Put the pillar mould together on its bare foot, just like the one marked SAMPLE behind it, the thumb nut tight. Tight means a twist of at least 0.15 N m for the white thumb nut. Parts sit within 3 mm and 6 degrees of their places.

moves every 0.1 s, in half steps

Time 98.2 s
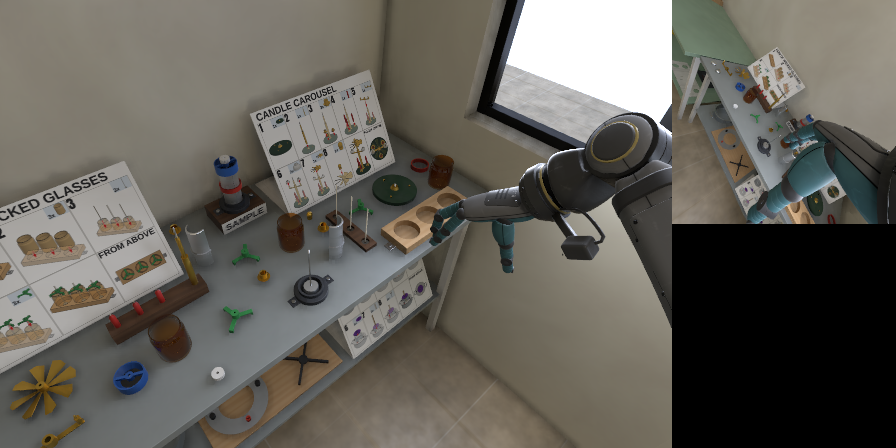C545 R543604342499600500414499552080t513490603i518589604m503590605e563578256

R498500501
R498504501
R498516501e500516500
R496526502e500528500
R496528502e498532501
R496518502
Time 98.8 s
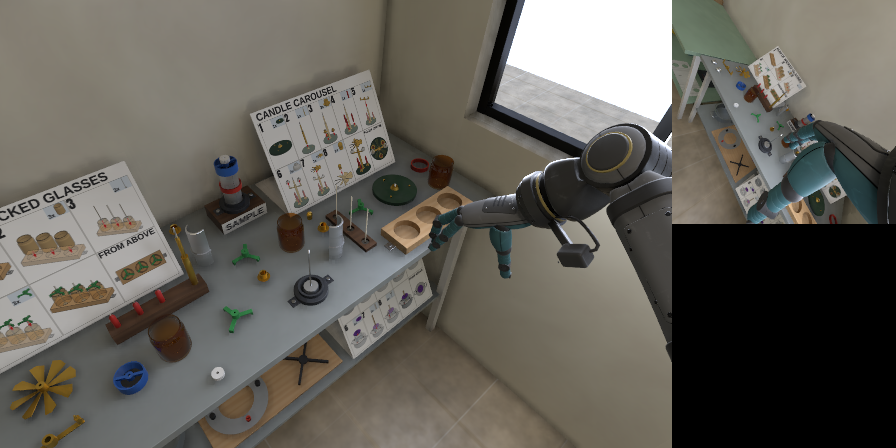C545 R543607342499600500414499552080t513490603i518589604m503590605e563582256

hold
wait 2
R498500501
hold
Re497508504
R498498501e497516506
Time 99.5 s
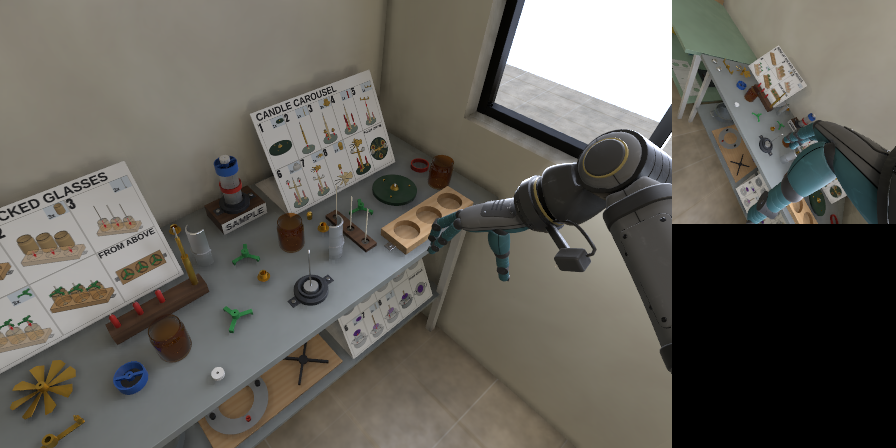C545 R543608342499600500414499552080t513490603i518589604m503590605e563583256

Re494524510
Re492530511
Re492536514
Re491540516
Re488544520
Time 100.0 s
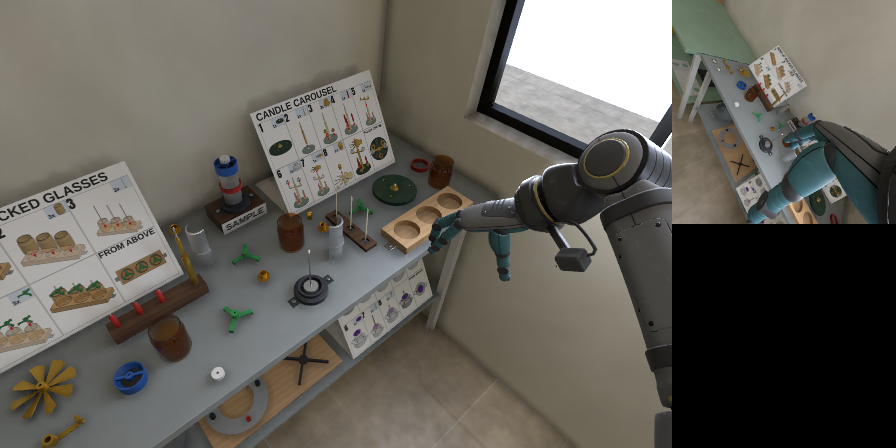C545 R543608342499600500414499552080t513490603i518589604m503590605e561589259

Re487548523
Re487550526
Re488552527
Re487550530
Re487550530
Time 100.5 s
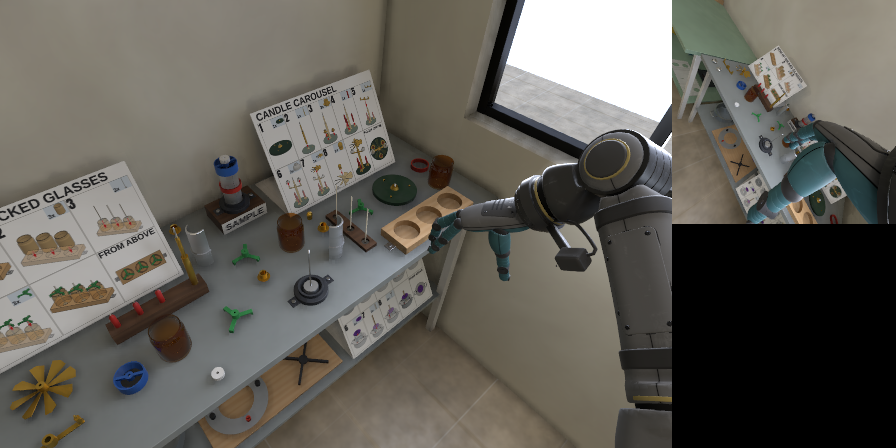C545 R543608342499600500414499552080t513490603i518589604m503590605e559599264

Re488548532
Re489544531
Re490538528
R496502502e490532524
Re492524518
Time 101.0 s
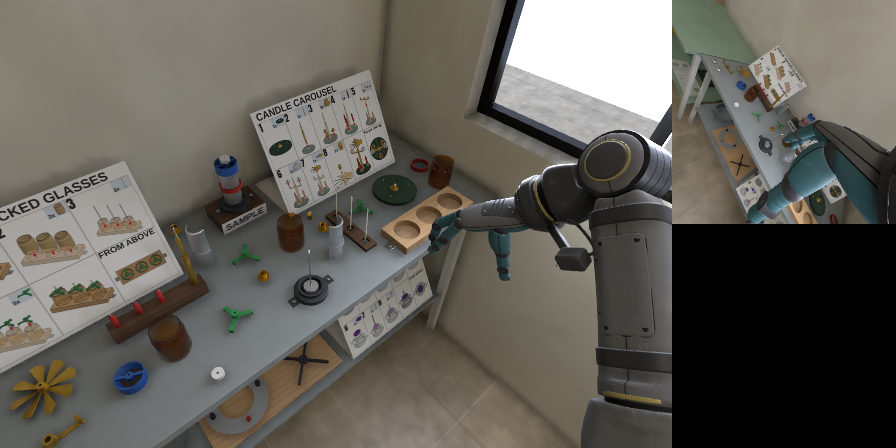C545 R543608342499600500414499552080t513490603i518589604m503590605e556607269

hold
hold
hold
hold
hold
R498500501 B505496495
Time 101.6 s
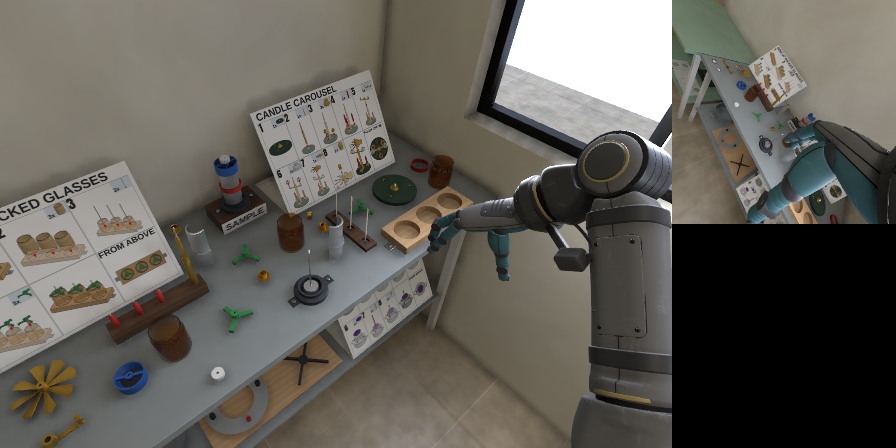C545 R543608342499600500414499552080t513490603i518589604m503590605e556609271

B514489486
B524480475
B533472465
B540465457
B545460451
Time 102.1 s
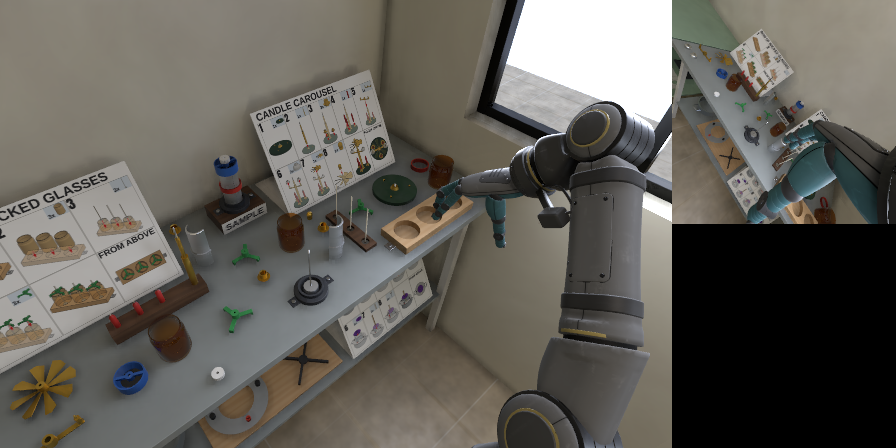C545 R548608361499600500421499561080t513490603i518589604m503590605e552609286

B548458449
B547458449
B545461451
B540465457
B533472465
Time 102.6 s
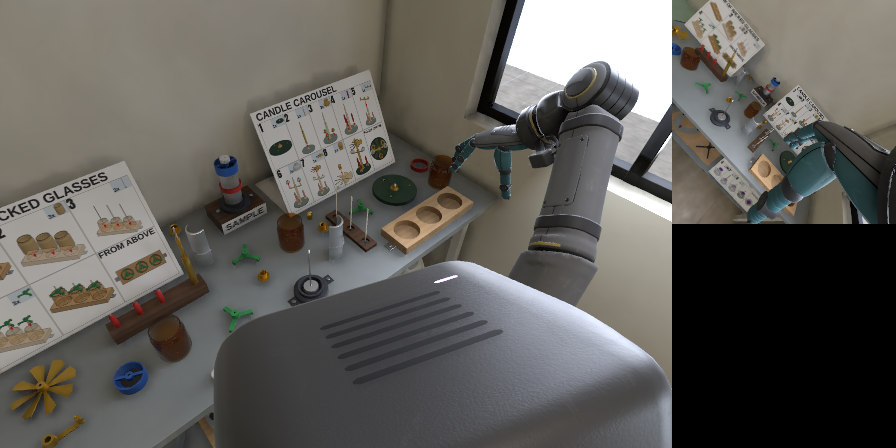C545 R559608388499600500433499574080t513490603i518589604m503590605e550609314

B524480474
B514489485
hold
hold
hold
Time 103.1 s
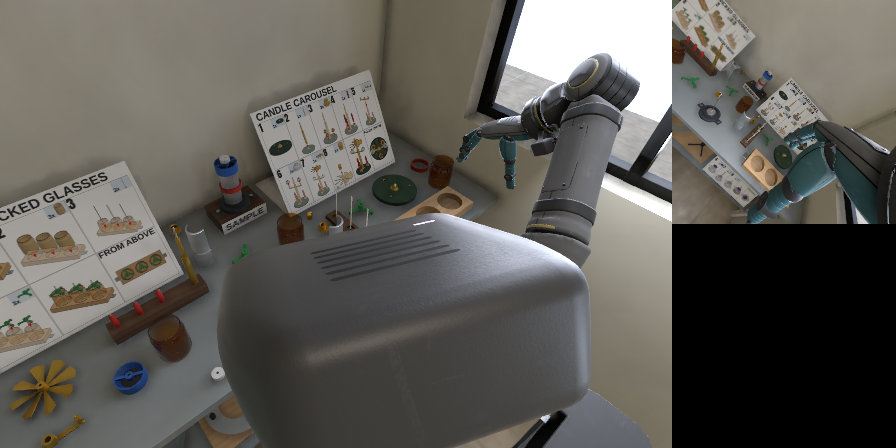C545 R562608393499600500436499577080t513490603i518589604m503590605e551609321

hold
hold
hold
R480512518500508500500t500502501i500498501m500498500
R463526536500518500500t500507501i500493501m500492500
R438544559500530500500t500509501i500490501m500493500
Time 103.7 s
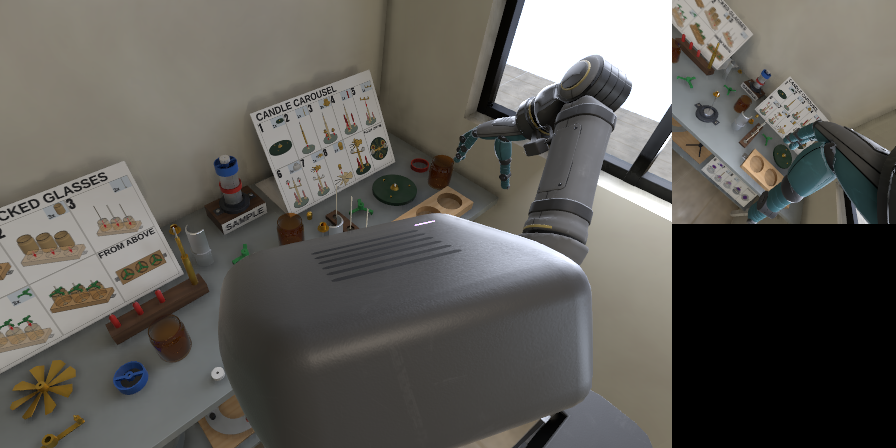C545 R561609394499600500437499578080t513491604i518588605m503588605e549608320

R422558574500538500500t500512503i500493502
R412568582500546500500t500501500i500500499
R411572583500548500500t500502500i500498500m500499500
R411576578502550499500t500514500i500491500m500494500
R409578575502552499500t500498499i500501499m500498500
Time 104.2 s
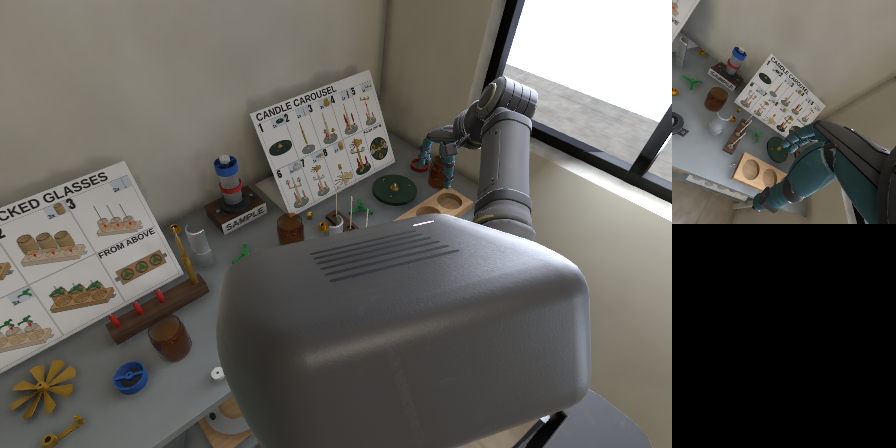C545 R544622410499600500464500593064t513503606i518577606m503581605e538603316

R409580568502552499500t500498500i500501500m500499500
R408582561502552499500t501512499i500491500m500494500
R410582551502550499500t500498499i500499500m500498500
R410582544502550499500t500505500i500496500m500497500
R413584536500550500500t500492499i500506499m500502500
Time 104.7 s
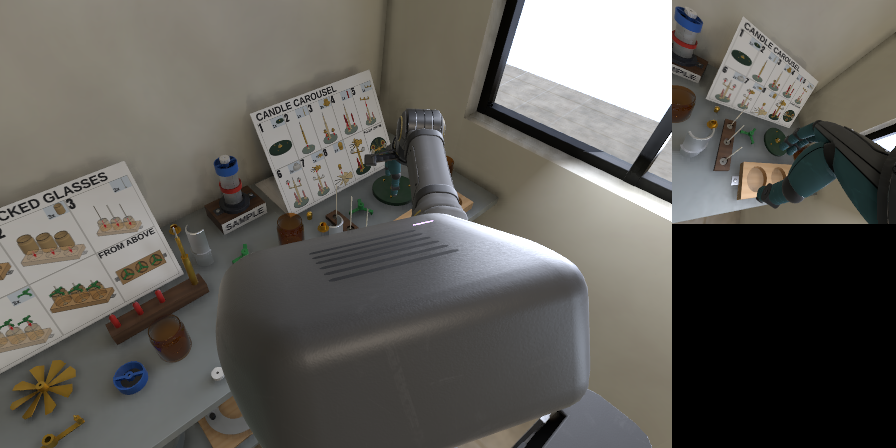C545 R528637420500600500496500600055t513507605i518573606m503576605e527601318

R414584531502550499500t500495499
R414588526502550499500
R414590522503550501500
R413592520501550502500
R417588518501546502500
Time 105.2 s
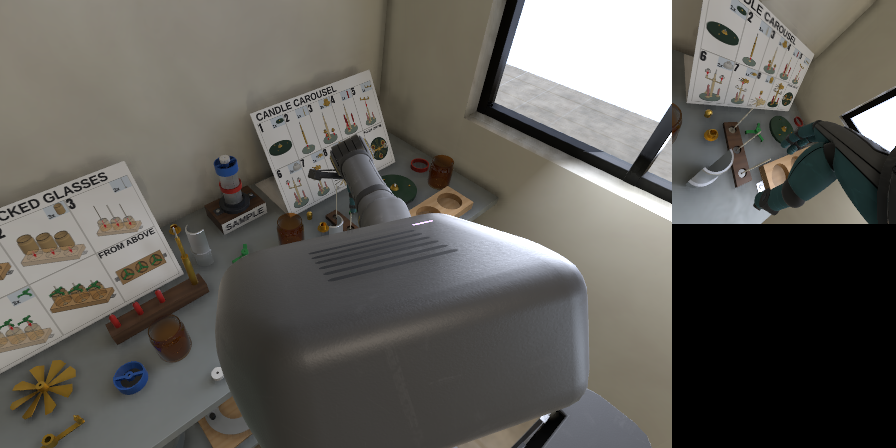C545 R511654426501600500531500595063t513501604i518578605m503578605e517600325

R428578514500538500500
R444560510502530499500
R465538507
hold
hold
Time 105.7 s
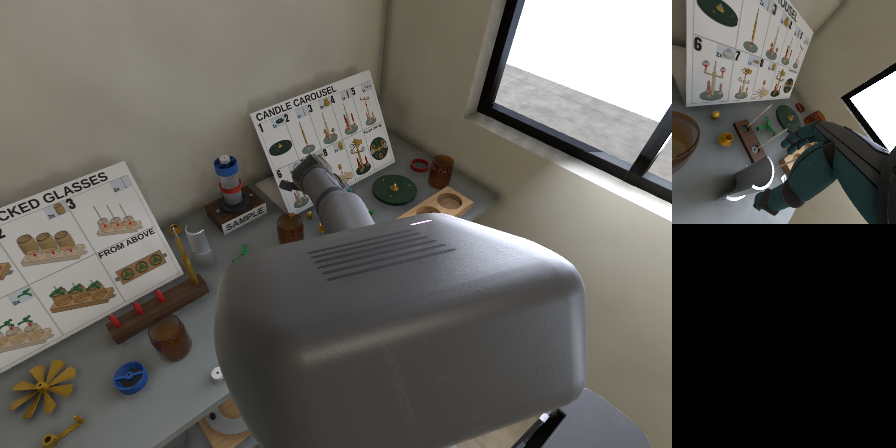C545 R498667428501600500551500586064t513501604i518578605m503578605e509602332

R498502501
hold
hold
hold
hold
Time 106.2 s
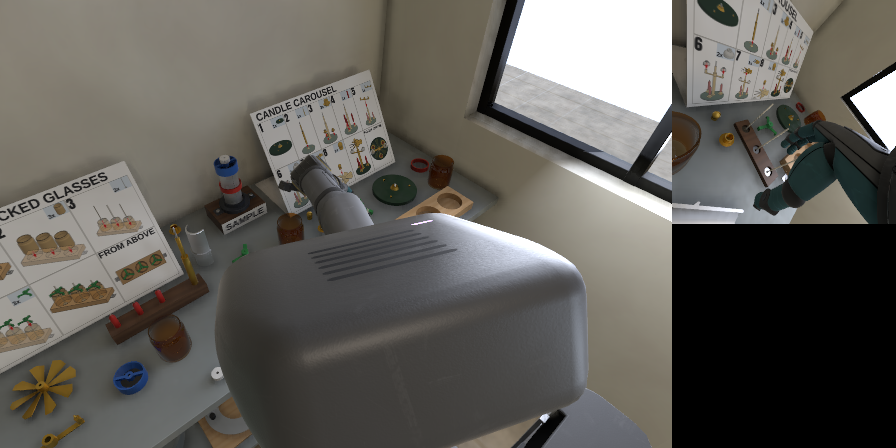C545 R498668428501600500552500585064t513501604i518578605m503578605e509602332

hold
hold
R501484502
R501472502
R500472500
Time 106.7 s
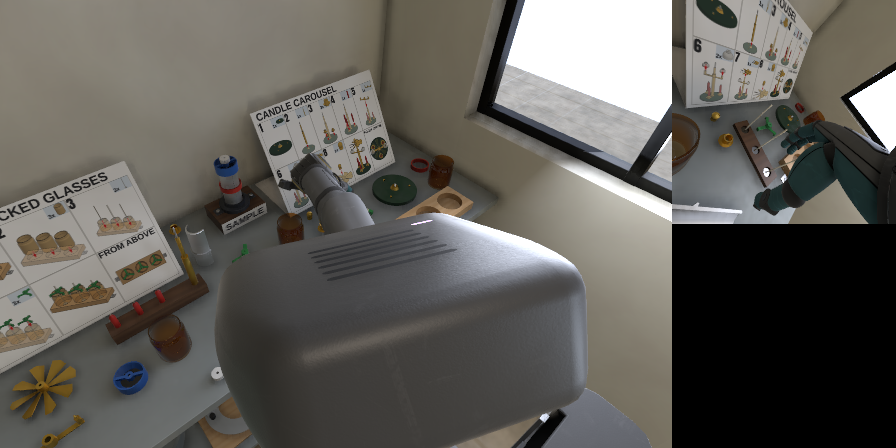C545 R498667428501600500552500585064t513501604i518578605m503578605e509602332

hold
hold
hold
hold
B497499500
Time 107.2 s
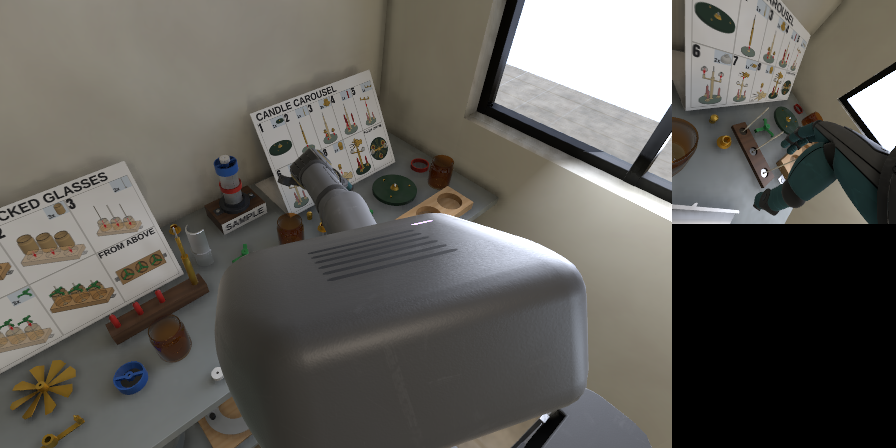C545 R498664428501600500552500586064t513501604i518578605m503578605e509601331

B486495500
B472490500
B458486500
B449484500
B445482500
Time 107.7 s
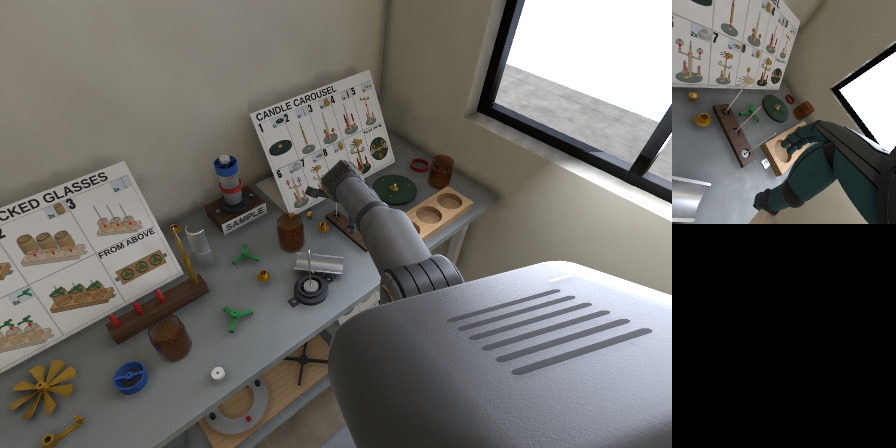C545 R515664418501600500552500585064t513501604i518578605m503578605e524601322

B447482501
B452484501
B462488500
B475492500
R496502505
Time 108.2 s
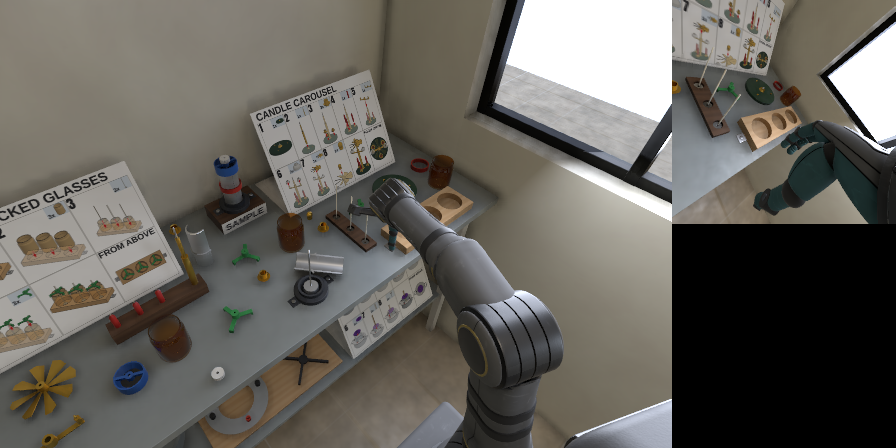C545 R534664406500600500552500586064t513501604i518578605m503578605e544602310

hold
hold
hold
hold
hold
R496502502500498500500
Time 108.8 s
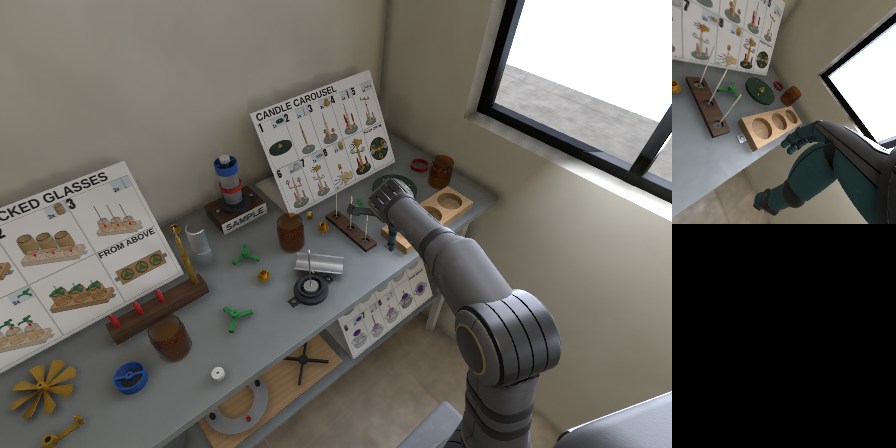C545 R533664407501600500552500586064t513501604i518578605m503578605e544602309

R482512505504492503500
R466524509506484506500
R448536513512476509500
R435544515518470516500
R428550514520466521500
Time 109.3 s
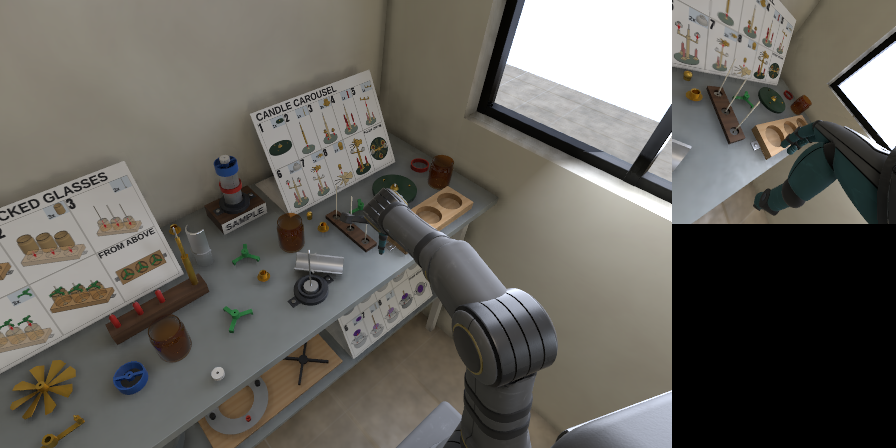C545 R526669409496600505542497591064t513501604i518578605m503578605e543602310

R424552514522464524500
R422556515521462525500
R420558516522464527500
R419558514520466528500
R421556513518470529500
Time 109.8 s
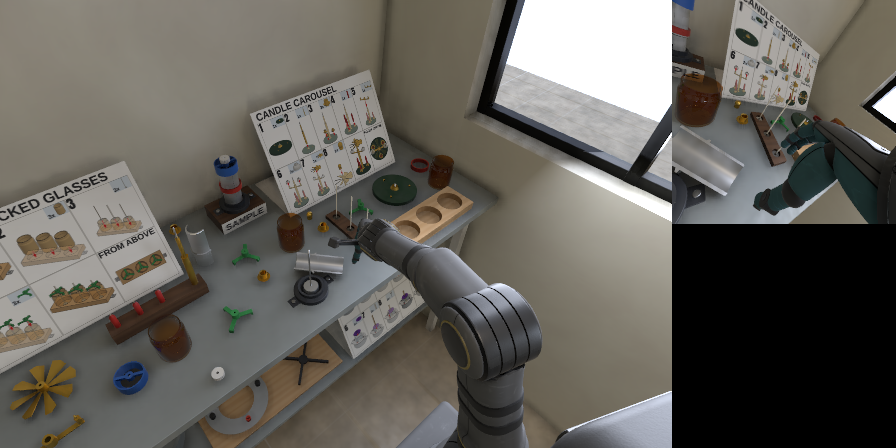C545 R509680412477596517520488597064t513501604i518578605m503578605e540603313

R432548512513476525500
R446540509511482521500
R467524507
hold
R495504503
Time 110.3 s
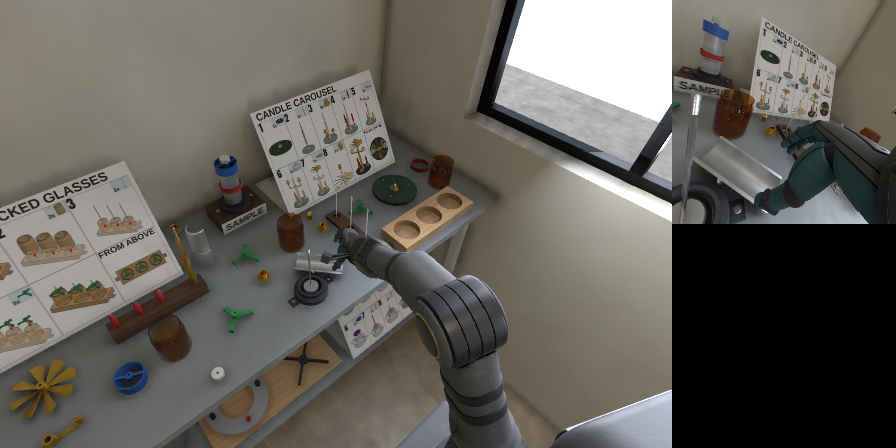C545 R499687414463591520510483598064t513501604i518578605m503578605e534606317

hold
hold
hold
R501512502501500502500
R501526502
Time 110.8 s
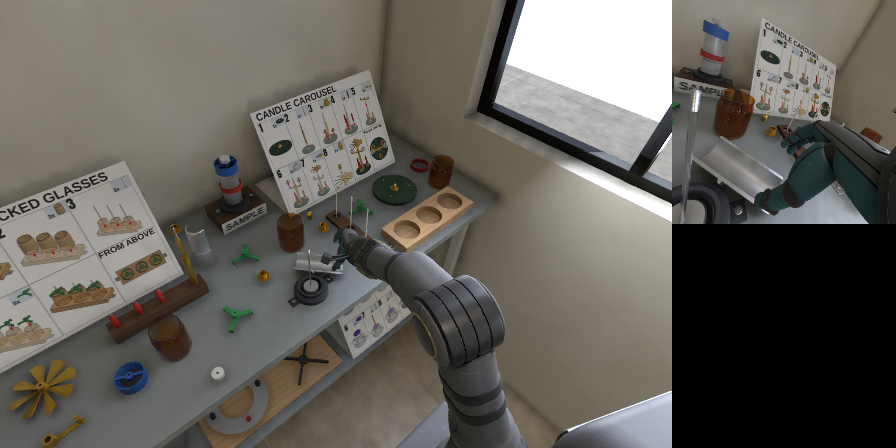C545 R499688414462590520510482598064t513501604i518578605m503578605e534606317

R501540502
R503546501
R500546500
R502540499
R500528500
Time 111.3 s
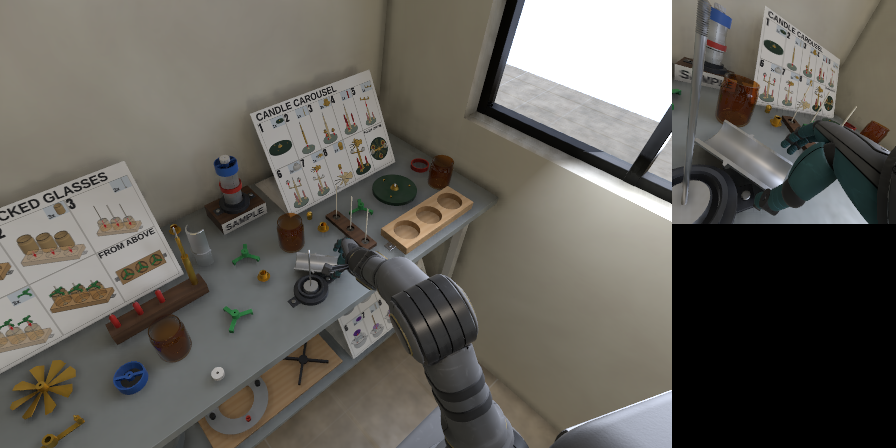C545 R499696414462590520510482598064t513501604i518578605m503578605e528609320

hold
hold
Rt500504500i500497500m500497500
Rt500507500i500495500m500495500
Ri500494500m500495500
Rt500506500i500495500m500495500
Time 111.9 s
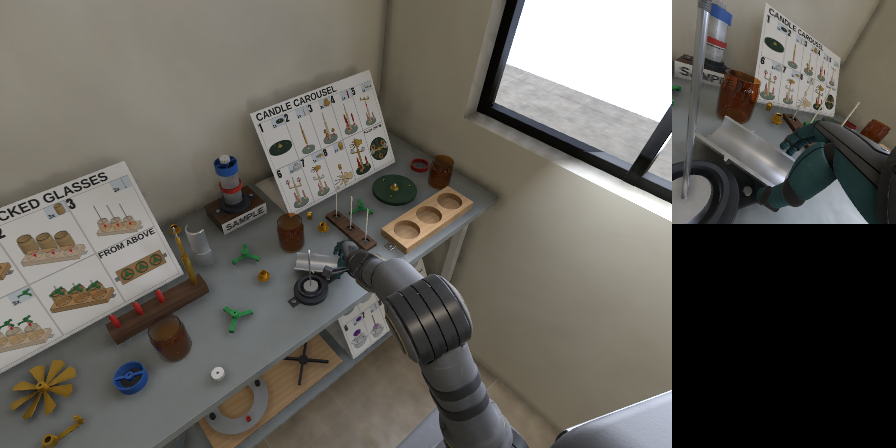C545 R499698414462590520510482598056t513506604i518574605m503574605e526610320

Rt500505500i500495500m500495500
Rt500505500i500495500m500495500
Rt500505500i500495500m500495500
Rt500499500i500499500m500495500
Rt500499500m500499500
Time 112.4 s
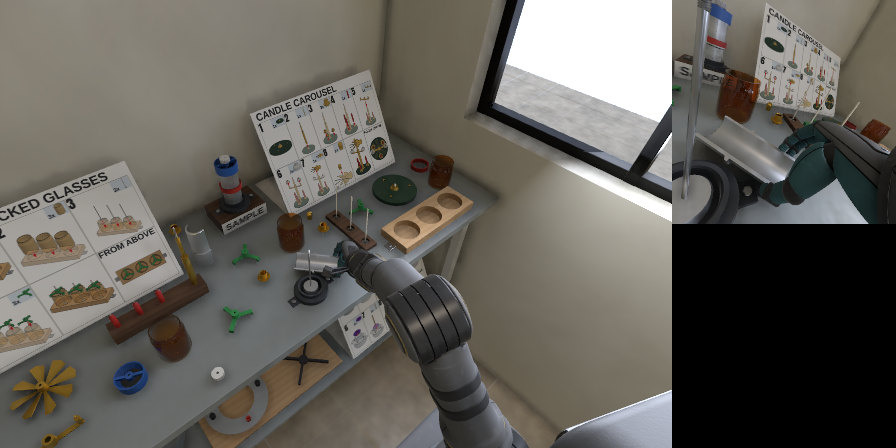C545 R499698414462590520510482598045t513510604i518568605m504567605e526610320

Rt500509499i500495499m500498499
Rt501519498i500489499m500496499
Rt501524495i500486498m500494498
R501498502t502522496m500493499
R501486502t502522495i499484497m500491498
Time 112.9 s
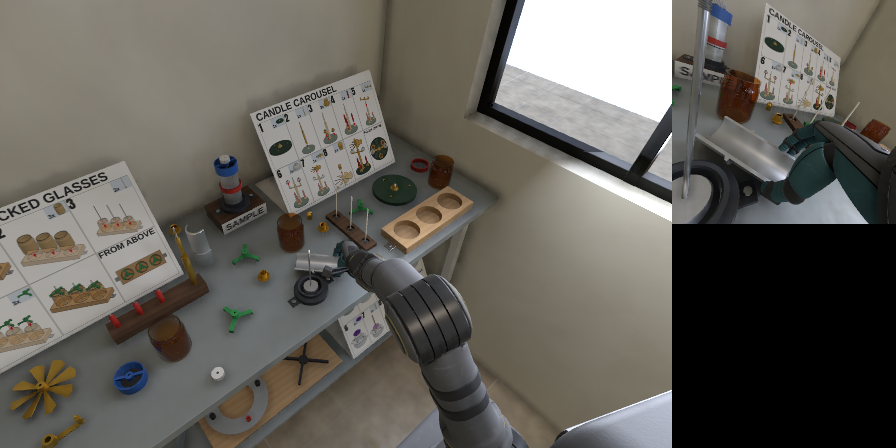C545 R499698414462590520510482598041t513513604i518567605m504567605e526610321

R500474500
R500460500
R500454500
R501464502
hold
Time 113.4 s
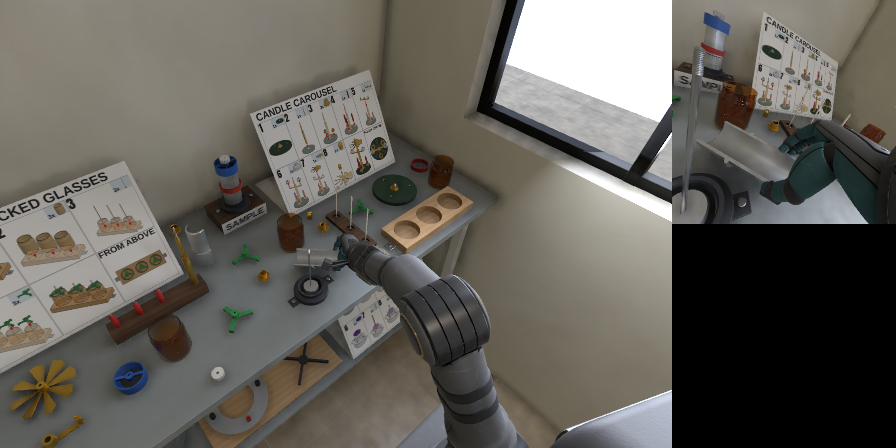C545 R499691414462590520510482598041t513513604i517567605m503566605e531607318

hold
R500496500
R500498500
hold
R496490497500500496500
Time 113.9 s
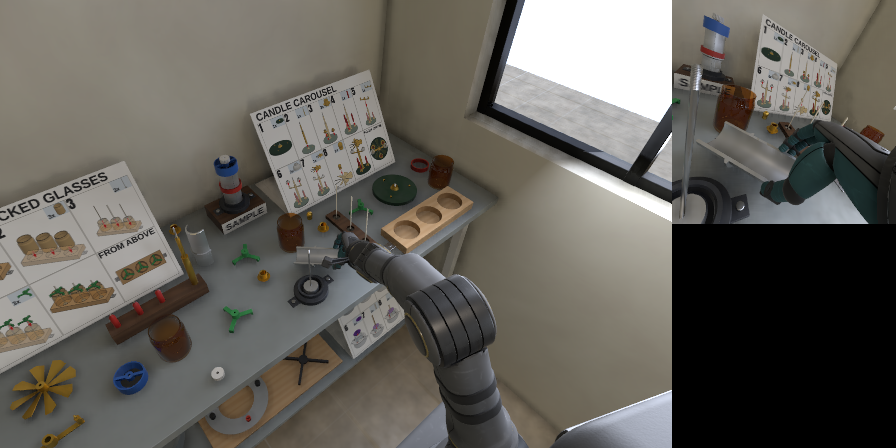C545 R499690414462590520510482598041t513513604i517567605m503566605e532607318

R490472494497500486500
R482454492496498472500
R478444494493496458500
R477446496491494446500
R480450502492492439500
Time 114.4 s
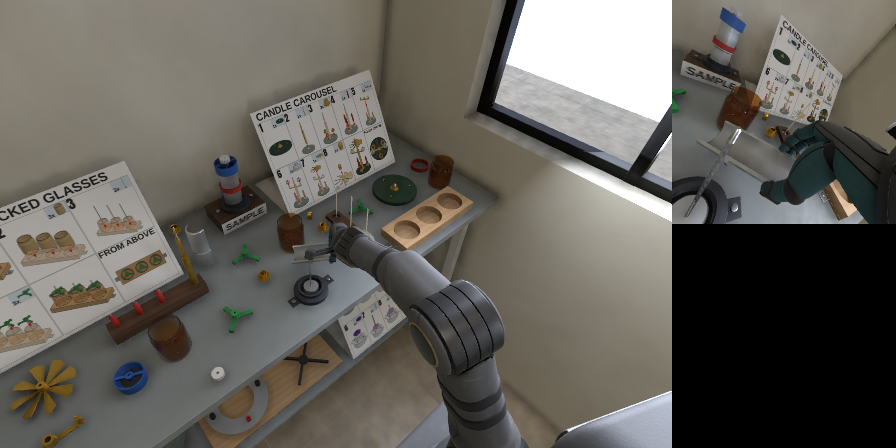C545 R496682413485598516503484599041t513513604i517567605m503566605e533605315

R485456506492488436500
R490458510495484437500
R491458512495482437500
R492458511498480437500
R493458508501476438500i500485498m500493499
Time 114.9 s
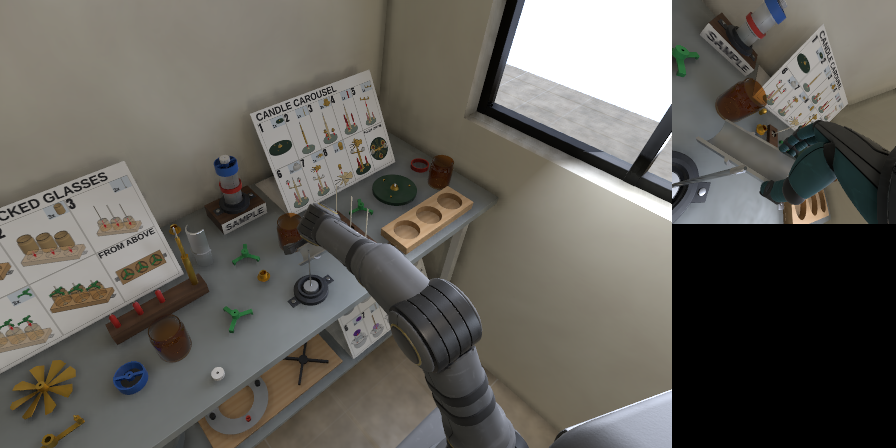C545 R495673414527595514486490598041t513513604i517567605m503566605e527608317

R496458505503474439500
R496460500507472442500
R493466495510470442500
R488474482512468443500
R484482466514464447500
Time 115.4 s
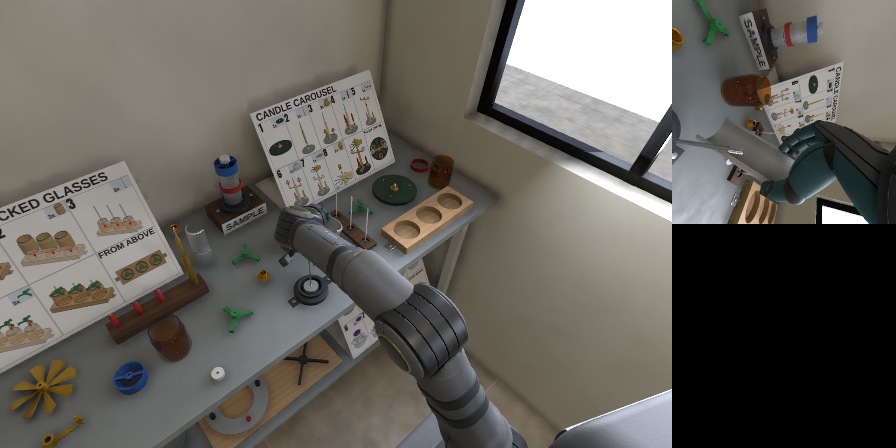C545 R495666413558576527463495593041t513513604i518567605m503566605e524610316

R478494451517462452500
R470506441516462459500
R464518438516466466500
R458528439515470469500
R457532446513474474500
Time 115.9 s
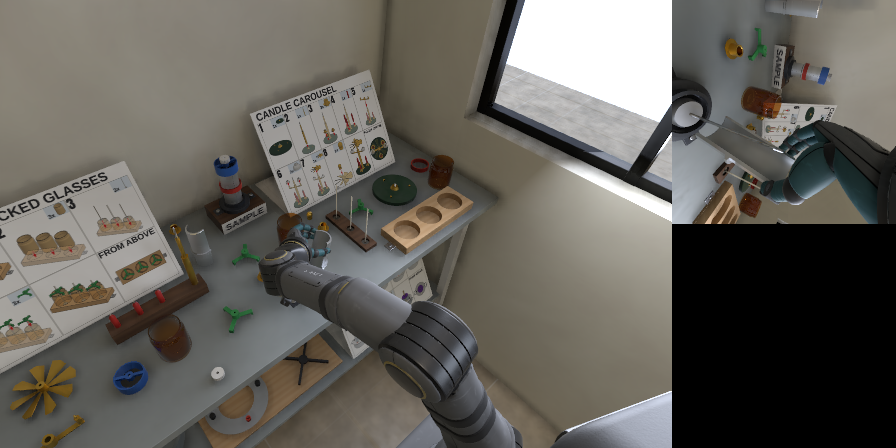C545 R488668403567555551441498581041t513513604i518567605m503567605e524607308

R460532460513480477500
R470524475509486484500
R482514487t500522495
hold
hold
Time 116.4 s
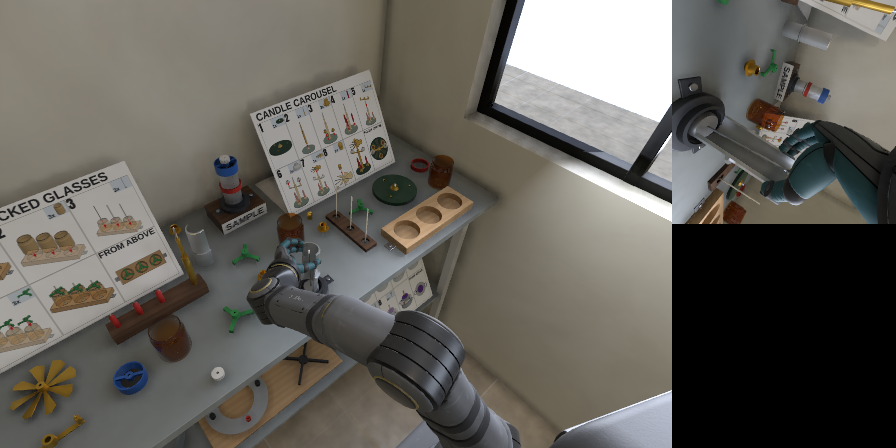C545 R483671398567546558435500576041t513513604i518567605m503567605e521609306

hold
hold
hold
hold
R504498503
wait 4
R500500500504498498500
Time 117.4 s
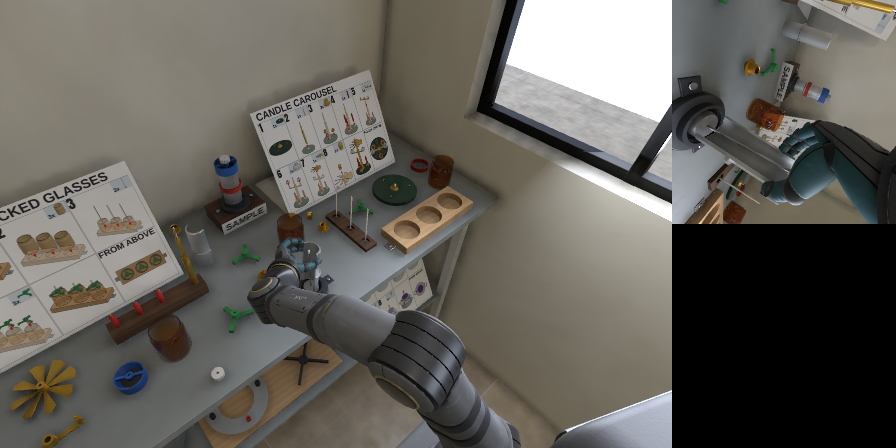C545 R484671399567546558435500576041t512513604i518567605m503567605e521608306

R500502500506498494500
R499506498510498493500
R499510498512498489500
R502512499512498489500
R500512500
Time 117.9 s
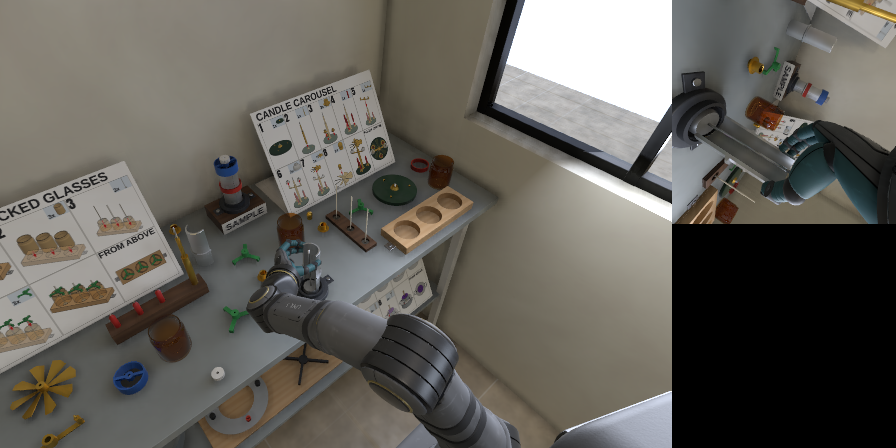C545 R483672398569538562433498575041t512513604i518567605m503567605e518610306

R500512500
R500512500
R501514502502500499500
R501512502
R501512502t502522495
